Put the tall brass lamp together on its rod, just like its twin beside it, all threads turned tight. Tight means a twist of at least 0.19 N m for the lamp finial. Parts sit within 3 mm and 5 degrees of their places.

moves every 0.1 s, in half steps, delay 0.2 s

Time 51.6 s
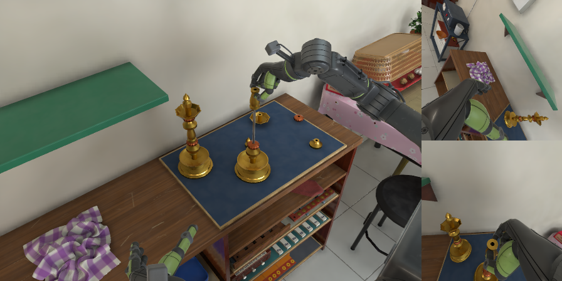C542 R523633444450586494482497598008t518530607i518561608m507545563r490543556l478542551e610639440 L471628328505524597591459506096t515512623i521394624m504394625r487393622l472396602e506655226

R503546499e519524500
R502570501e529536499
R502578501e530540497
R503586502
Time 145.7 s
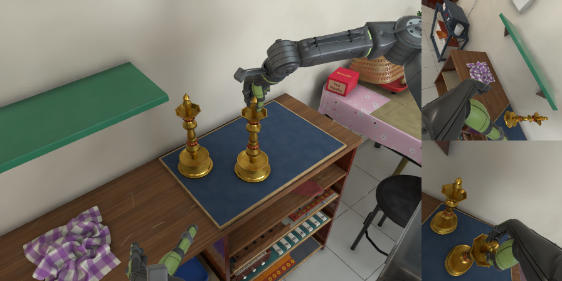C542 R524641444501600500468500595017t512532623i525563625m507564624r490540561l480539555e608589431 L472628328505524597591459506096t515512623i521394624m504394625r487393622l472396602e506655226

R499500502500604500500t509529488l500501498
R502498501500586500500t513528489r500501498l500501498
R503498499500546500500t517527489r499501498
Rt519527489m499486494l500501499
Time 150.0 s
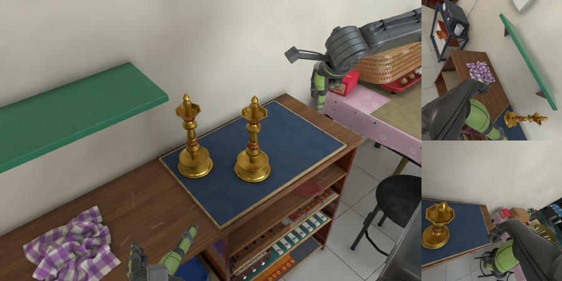C542 R564626428501600501514499599038t515521624i523573625m507573625r490540566l479539560e632577425 L472628328505524597591459506096t515512623i521394624m504394625r487393622l472396602e506655226

done
